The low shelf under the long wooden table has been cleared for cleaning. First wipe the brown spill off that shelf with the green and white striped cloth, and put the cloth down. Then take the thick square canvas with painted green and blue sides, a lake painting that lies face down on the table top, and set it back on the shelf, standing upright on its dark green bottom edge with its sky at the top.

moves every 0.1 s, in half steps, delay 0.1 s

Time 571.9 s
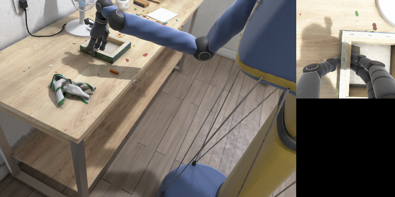C542 R453675525481598509542500591022t500475676i515520678m485520678e586642505

hold
hold
hold
hold
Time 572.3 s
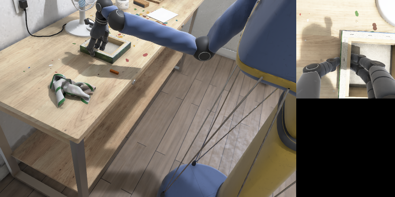C542 R453675525481598509542500591022t500475676i515520678m485520678e586642505

R500494496
hold
hold
hold
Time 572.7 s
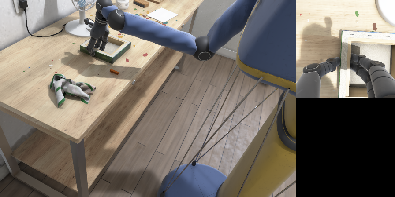C542 R453675524481598509542500591022t500476676i515520678m485520678e586642505

R511474493502500502500
R521450488503500506500
R534430485505500509500
R544422482505500511500
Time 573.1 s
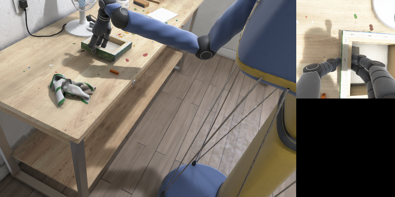C542 R456669523478597510542500591022t500477676i515521679m485521679e589642508

R562430484507500513500t500518493i500481492m500482492
R580446484509502515500
R598468486510502517500e607514551
R608482489510502517500
